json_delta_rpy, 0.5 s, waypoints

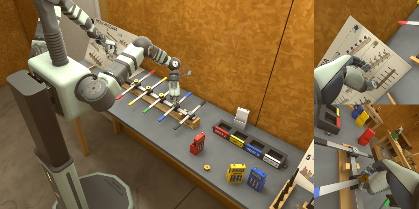R 495 -257 90, 1 -1 -100, -76 -64 0, 17, tips 10 25 104, 21 53 105, 6 57 106, -8 36 47. L 515 278 166, -1 0 -100, -100 -1 1, 37, tips 13 -14 104, 20 -64 106, 5 -64 105, -9 -34 56. Base. Camera -380 -960 1031, 55 53 -65, 68 -73 -2

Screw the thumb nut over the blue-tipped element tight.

{"right": {"position": {"x": 0.3, "y": 2.3, "z": -0.9}, "rotation": {"roll": 1.2, "pitch": 0.6, "yaw": -27.4}, "grip": 0.24, "thumb": {"thumb_x": 0.5, "thumb_y": -0.8, "thumb_z": -0.1}, "index": {"index_x": -0.4, "index_y": 0.7, "index_z": 0.0}, "middle": {"middle_x": 0.2, "middle_y": 0.2, "middle_z": -0.2}, "ring": {"ring_x": 0.0, "ring_y": -0.2, "ring_z": 0.2}}, "left": {"position": {"x": -0.6, "y": 0.3, "z": 0.1}, "thumb": {"thumb_x": 1.0, "thumb_y": -0.3, "thumb_z": 0.6}, "index": {"index_x": 0.0, "index_y": -0.7, "index_z": 0.0}, "middle": {"middle_x": 0.0, "middle_y": -0.3, "middle_z": 0.4}, "ring": {"ring_x": 0.0, "ring_y": 0.0, "ring_z": 0.1}}, "base": {"forward": 0.0, "left": -0.1, "turn_left": 0.0}}
